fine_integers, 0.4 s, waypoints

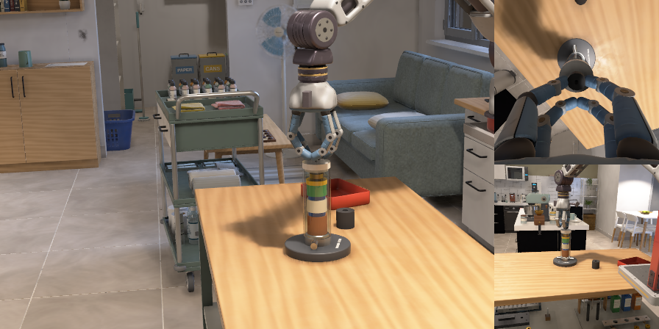R 800 324 217, 0 1 -100, -89 45 0, 20, tips 19 -18 146, 18 18 146, -18 6 142, -18 -5 142. Camera 1114 1885 572, -11 -97 -23, -99 12 -3
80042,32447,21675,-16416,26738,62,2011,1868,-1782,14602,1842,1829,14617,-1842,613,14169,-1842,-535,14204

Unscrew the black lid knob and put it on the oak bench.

78746,32637,21673,-24679,19514,-10,589,1798,-231,13968,1642,-470,13718,-1842,-329,13768,-1842,369,13788
